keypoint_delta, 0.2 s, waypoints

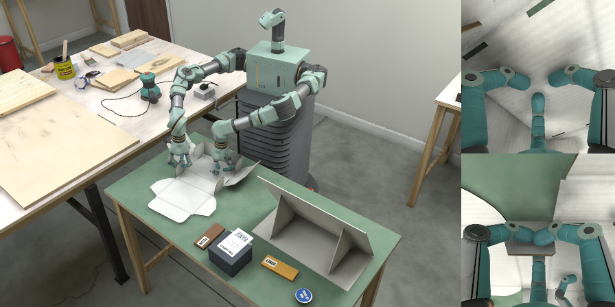R -280 1199 1440, -4 100 -5, 91 5 41, 4, tips 0 -14 130, 8 -2 124, -6 5 132. L -103 1239 1440, -8 100 -4, -55 -7 -83, 24, tips 0 22 129, 16 -10 126, -17 -10 127. Base. Camera 1236, -3 62 79, 100 4 0

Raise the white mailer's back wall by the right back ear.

R511499502496500505489500498t500512490i489502495m523485473 L501513500494499492506500510t500503503i506497507m494497505
